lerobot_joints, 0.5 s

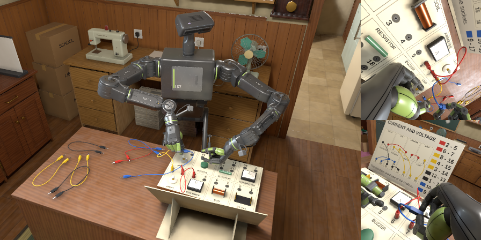R joints 96 28 -108 119 34 -65 120, 486 9 925, 18 37 -91, 98 -7 16, 1, tips 18 35 107, 19 56 108, 6 45 63, -10 43 56, -22 41 51. L joints 71 52 -80 90 122 -61 106, 491 107 924, -10 -99 -9, -9 -8 99, 12, tips 15 -28 125, 15 -66 126, 6 -44 74, -10 -40 66, -21 -39 60. Torso joints 380. Base. Camera 1494 65 1827, -81 -6 -58, -8 100 1
{"right_j1.pos": 96.4, "right_j2.pos": 28.1, "right_j3.pos": -108.4, "right_j4.pos": 118.9, "right_j5.pos": 33.6, "right_j6.pos": -65.4, "right_j7.pos": 119.9, "right_grip.pos": 1, "right_thumb_x.pos": 17.9, "right_thumb_y.pos": 34.9, "right_thumb_z.pos": 106.6, "right_index_x.pos": 18.6, "right_index_y.pos": 56.4, "right_index_z.pos": 107.6, "right_middle_x.pos": 6.5, "right_middle_y.pos": 44.6, "right_middle_z.pos": 63.0, "right_ring_x.pos": -9.8, "right_ring_y.pos": 42.7, "right_ring_z.pos": 56.2, "right_little_x.pos": -21.6, "right_little_y.pos": 41.3, "right_little_z.pos": 50.7, "left_j1.pos": 71.5, "left_j2.pos": 51.7, "left_j3.pos": -80.0, "left_j4.pos": 90.3, "left_j5.pos": 122.1, "left_j6.pos": -60.7, "left_j7.pos": 105.8, "left_grip.pos": 12, "left_thumb_x.pos": 15.0, "left_thumb_y.pos": -27.9, "left_thumb_z.pos": 124.7, "left_index_x.pos": 15.3, "left_index_y.pos": -66.1, "left_index_z.pos": 125.6, "left_middle_x.pos": 6.2, "left_middle_y.pos": -43.6, "left_middle_z.pos": 74.2, "left_ring_x.pos": -10.1, "left_ring_y.pos": -39.8, "left_ring_z.pos": 66.4, "left_little_x.pos": -21.4, "left_little_y.pos": -39.0, "left_little_z.pos": 59.8, "t1.pos": 379.7, "forward.pos": 0.0, "left.pos": 0.0, "turn_left.pos": 0.0}

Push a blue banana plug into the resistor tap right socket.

{"right_j1.pos": 94.1, "right_j2.pos": 24.1, "right_j3.pos": -108.5, "right_j4.pos": 116.5, "right_j5.pos": 31.7, "right_j6.pos": -66.7, "right_j7.pos": 121.8, "right_grip.pos": 0, "right_thumb_x.pos": 18.0, "right_thumb_y.pos": 44.9, "right_thumb_z.pos": 102.3, "right_index_x.pos": 21.5, "right_index_y.pos": 44.1, "right_index_z.pos": 98.7, "right_middle_x.pos": 6.5, "right_middle_y.pos": 44.6, "right_middle_z.pos": 62.9, "right_ring_x.pos": -9.9, "right_ring_y.pos": 42.9, "right_ring_z.pos": 56.1, "right_little_x.pos": -21.3, "right_little_y.pos": 41.4, "right_little_z.pos": 50.6, "left_j1.pos": 71.6, "left_j2.pos": 51.7, "left_j3.pos": -80.0, "left_j4.pos": 90.4, "left_j5.pos": 122.1, "left_j6.pos": -60.8, "left_j7.pos": 106.0, "left_grip.pos": 12, "left_thumb_x.pos": 15.1, "left_thumb_y.pos": -27.6, "left_thumb_z.pos": 124.9, "left_index_x.pos": 15.0, "left_index_y.pos": -65.9, "left_index_z.pos": 125.7, "left_middle_x.pos": 6.5, "left_middle_y.pos": -43.7, "left_middle_z.pos": 74.3, "left_ring_x.pos": -10.1, "left_ring_y.pos": -39.9, "left_ring_z.pos": 65.7, "left_little_x.pos": -21.2, "left_little_y.pos": -39.0, "left_little_z.pos": 59.9, "t1.pos": 377.8, "forward.pos": 0.0, "left.pos": 0.0, "turn_left.pos": 0.0}
